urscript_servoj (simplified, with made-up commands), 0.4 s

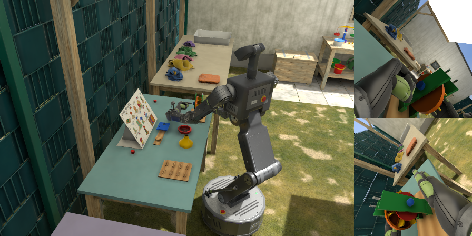R joints 26 19 -83 103 130 84 16, 454 0 119, 85 53 -1, 50 -80 -32, 29, tips 56 104 74, 27 143 97, 4 153 102, -17 145 97, -40 123 85. L joints 35 15 -18 37 -57 75 157, 539 91 111, -32 -95 3, -95 32 -6, 0, tips 21 -44 80, 17 -48 125, 6 -44 75, -10 -40 67, -22 -38 60. Torso joints 464. Base. Camera -1195 1392 1282, 71 -48 -52, -55 -84 2
right: servoj([0.4575, 0.3316, -1.4422, 1.8032, 2.2670, 1.4677, 0.2720])
right: rq_move(177)
right: set_thumb([0.056, 0.104, 0.074])
right: set_index([0.027, 0.143, 0.097])
right: set_middle([0.004, 0.153, 0.102])
right: set_ring([-0.017, 0.145, 0.097])
right: set_little([-0.040, 0.123, 0.085])
left: servoj([0.6101, 0.2585, -0.3151, 0.6542, -0.9935, 1.3163, 2.7369])
left: rq_move(255)
left: set_thumb([0.021, -0.044, 0.080])
left: set_index([0.017, -0.048, 0.125])
left: set_middle([0.006, -0.044, 0.075])
left: set_ring([-0.010, -0.040, 0.067])
left: set_little([-0.022, -0.038, 0.060])
set_torso([0.464])
set_base([0.000, 0.000, 0.0000])

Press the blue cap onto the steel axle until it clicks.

right: servoj([0.5320, 0.1099, -1.4375, 1.4336, 2.1346, 1.6630, 0.1954])
right: set_index([0.027, 0.143, 0.096])
right: set_ring([-0.017, 0.144, 0.097])
left: servoj([0.5759, 0.2630, -0.3163, 0.7170, -0.9950, 1.2913, 2.7564])
left: set_index([0.017, -0.047, 0.125])
left: set_middle([0.006, -0.043, 0.075])
left: set_little([-0.023, -0.038, 0.061])
